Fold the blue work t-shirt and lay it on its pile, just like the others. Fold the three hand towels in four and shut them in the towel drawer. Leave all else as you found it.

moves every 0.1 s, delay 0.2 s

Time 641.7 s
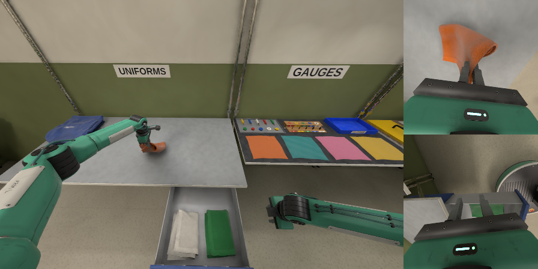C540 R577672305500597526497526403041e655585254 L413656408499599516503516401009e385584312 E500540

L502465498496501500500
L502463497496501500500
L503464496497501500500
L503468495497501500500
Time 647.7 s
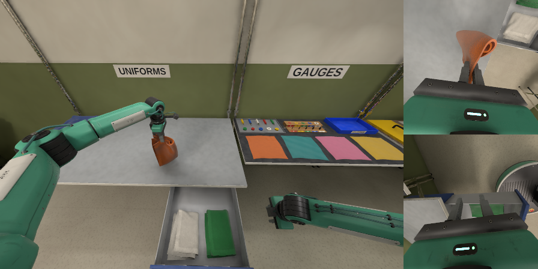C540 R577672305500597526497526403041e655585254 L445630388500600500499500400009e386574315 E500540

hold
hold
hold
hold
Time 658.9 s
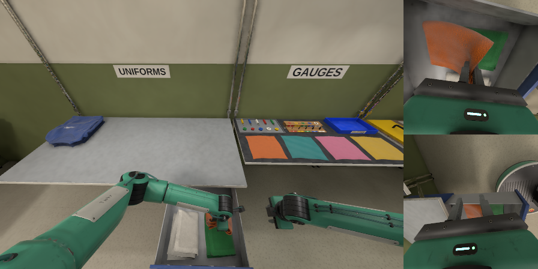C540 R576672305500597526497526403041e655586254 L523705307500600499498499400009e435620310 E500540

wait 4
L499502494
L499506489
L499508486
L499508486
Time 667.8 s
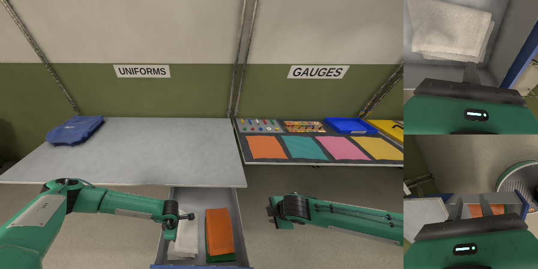C540 R577672305500597526497526403041e655585254 L466712293500598481498481402000e385615297 E500540

L501535494
L500521496
L500506499
hold
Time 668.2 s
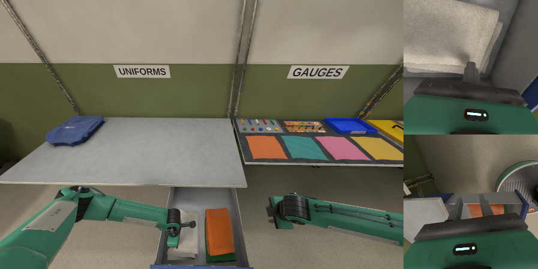C540 R577672305500597526497526403041e655586254 L466728290500598481497481402000e390621295 E500540

hold
hold
L499500499
hold
hold
L500500499
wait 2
L499501499
hold
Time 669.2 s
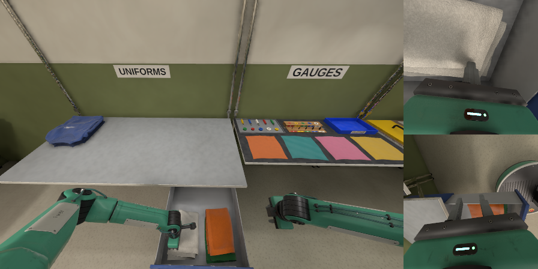C540 R577672305500597526497526403041e655586254 L466728290500598481498481402000e390622295 E500540

L498500498
L497500497
L496500496
L496500495
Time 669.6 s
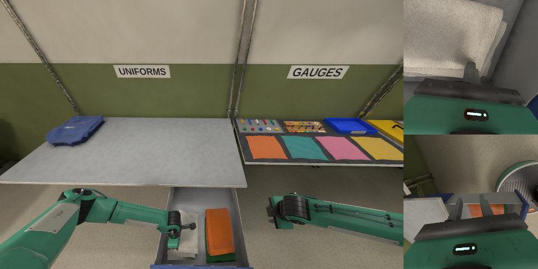C540 R577672305500597526497526403041e655586254 L466729290500598481498481402000e390622294 E500540

L496500495
L496501496
L497500497
hold
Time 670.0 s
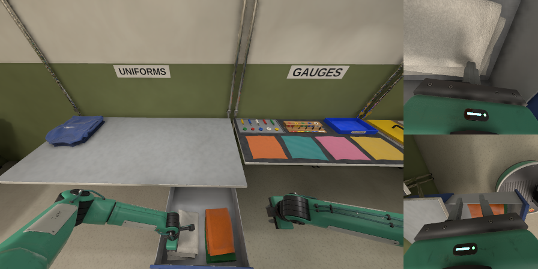C540 R577672305500597526497526403041e655586254 L465729288500598481498481402000e389622293 E500540

L499500499
hold
L499497500
L500481501
L500464502500500500510
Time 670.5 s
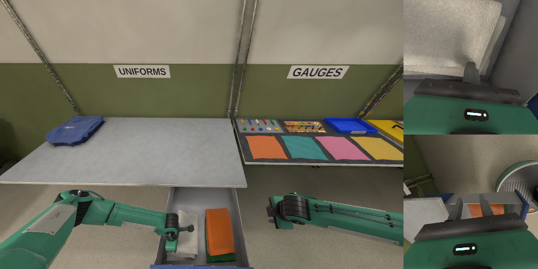C540 R577672305500597526497526403041e655586254 L464729288500598481497481402000e388622293 E500540

L500456504501500500507
L499456506502500500507
L497455509503500500500
L496454510504500500511e486475508
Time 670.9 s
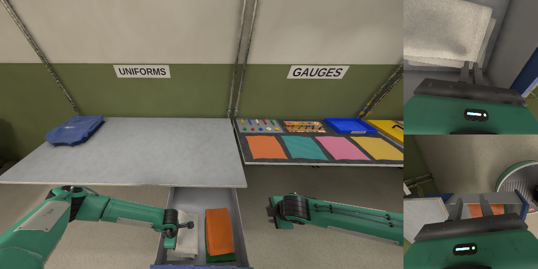C540 R577672305500597526497526403041e655586254 L464714290500598482498482402004e383614295 E500540

L494456511504500500500
L492459513504500501506
L491463513504500501500
L489467513504500500504
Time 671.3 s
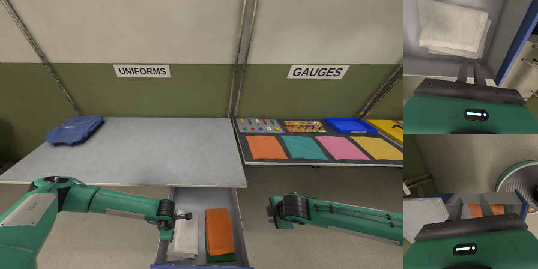C540 R577671305500597526497526403041e655585254 L462695294500599488497488401022e376603298 E500540

L484470512503500500500
L478472512502500500505
L472475513502500500500
L467477514503500500504e473473482
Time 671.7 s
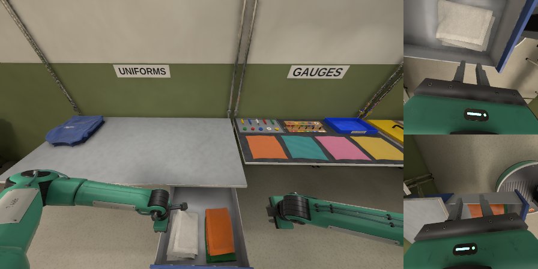C540 R577671305500597526497526403041e655585254 L457681300500600493497493400031e368594295 E500540

L462479514503500500500e471472477
L457481514503500500505
L453483514502500500500
L454486514502500500500
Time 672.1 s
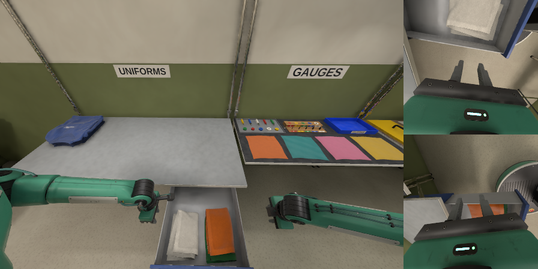C540 R577672305500597526497526403041e655586254 L442671306500600497498497400040e356582285 E500540

L471492508
L490497502
hold
hold
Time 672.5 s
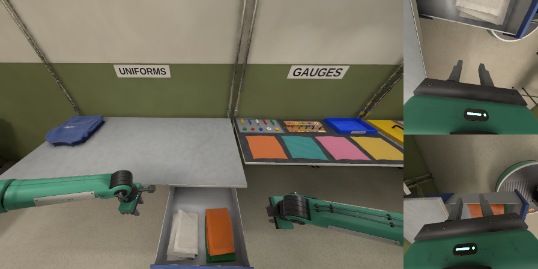C540 R577671306500597526497526403041e656586254 L427666311500600500498500400040e349577275 E500540

hold
hold
L500500498
hold
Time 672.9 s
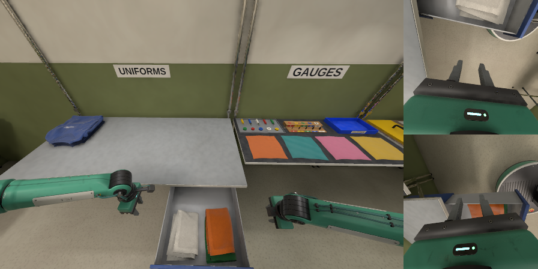C540 R577671305500597526497526403041e655585254 L427666311500600500498500400040e349577275 E500540

hold
hold
B497502500
B489508500
B478516500
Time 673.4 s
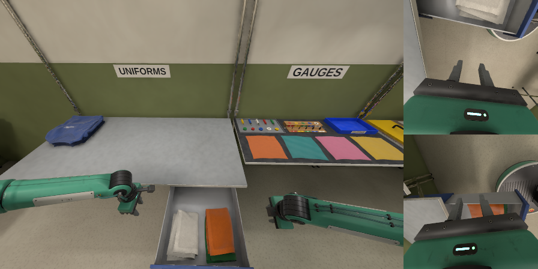C540 R577671305500597526497526403041e655585254 L427666311500600500498500400040e348577275 E500540

B468524499
B459530499
B453534500
B451535500
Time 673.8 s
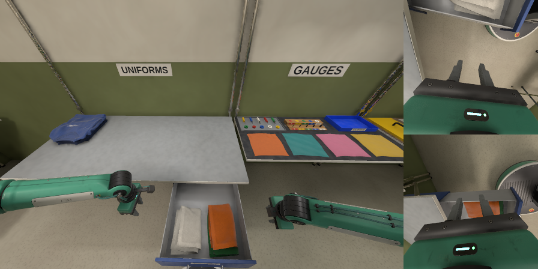C540 R576671304500597525497525403041e653585250 L426666310500600499498499400040e346577271 E500540

B453535499
L501500501 B456532499
B463527500
B472520500
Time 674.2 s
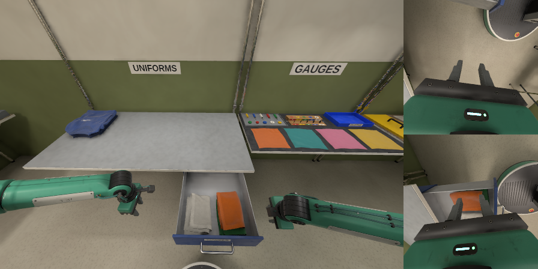C540 R577671306500597526497526403041e654586253 L427666312500600500498500400040e347577273 E500540

B483512500
hold
hold
hold
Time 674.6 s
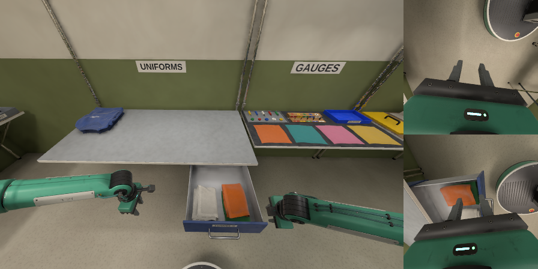C540 R577671306500597526498526403041e656586256 L427667312500600500498500400040e350577277 E500540

hold
hold
hold
hold
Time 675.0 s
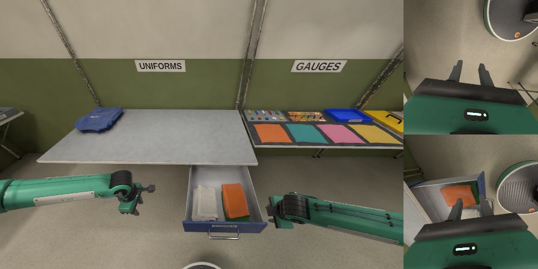C540 R577672305500597526497526403041e655585254 L427667311500600499498499400040e348577274 E500540

hold
hold
hold
R486504486504500500500
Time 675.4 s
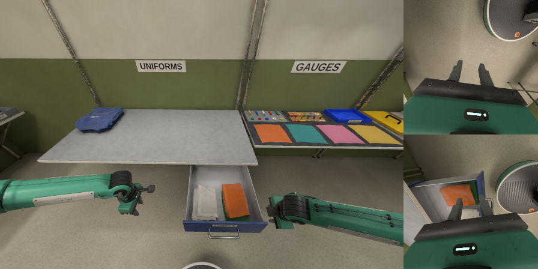C540 R577671305500597526497526403041e655586254 L427667311500600500498500400040e349577275 E500540

R473509473508500499500
R467512469510500499500
R467514472510500500497
R468517476510500500500
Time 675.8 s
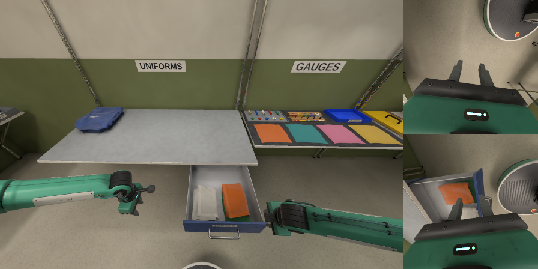C540 R570674299501594533498533406041e652594255 L427666311500600500498500400040e349577275 E500540

R468518479510500500500
R468519484510500499500
R468519489510500499500
R466522492509500500500e468541506
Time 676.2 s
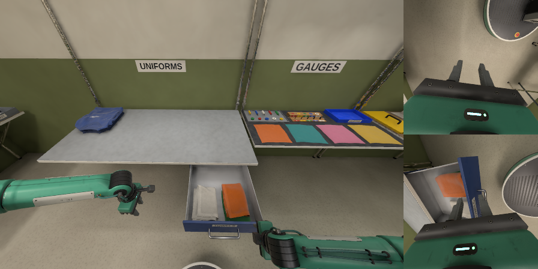C540 R556682289501589546497546411038e643612257 L427667311500600500498500400040e349577275 E500540

R463525493509500500500e465540505
R463528494510499500500e462540502
R464529495510500500500e462537499
R470530496509500500500
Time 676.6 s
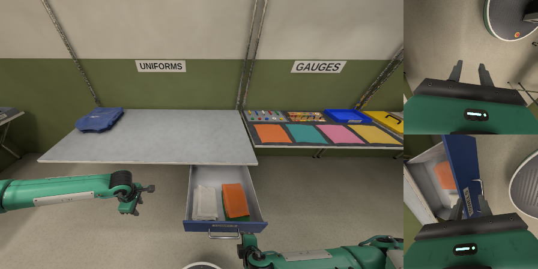C540 R541692286502581558497558419038e628630258 L427667311500600500498500400040e349577275 E500540

R477532498508500499500
R487534503507500499500
R495532509505500500500
R500520507
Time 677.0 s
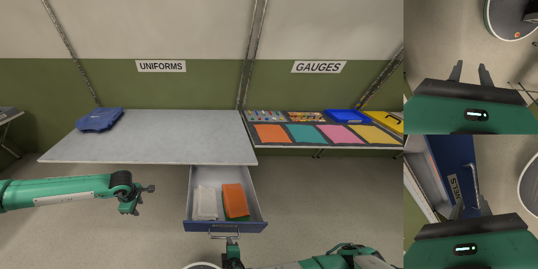C540 R529706286503573569498569427038e615641256 L427666311500600500498500400040e349577275 E500540

hold
hold
R501499499
hold
